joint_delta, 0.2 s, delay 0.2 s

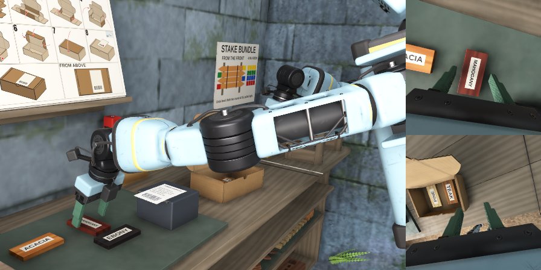R joints 89 40 -67 109 70 -91 69, 507 -157 169, 21 14 -97, -8 -98 -16, 45. L joints 86 50 -73 57 76 -58 11, 639 495 43, 35 1 -94, 8 -100 1, 70. Torso joints 455. Base. Camera -93 1075 466, 56 -79 -23, -81 -59 6

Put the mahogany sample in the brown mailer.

L488490502483498516494500 B500500500
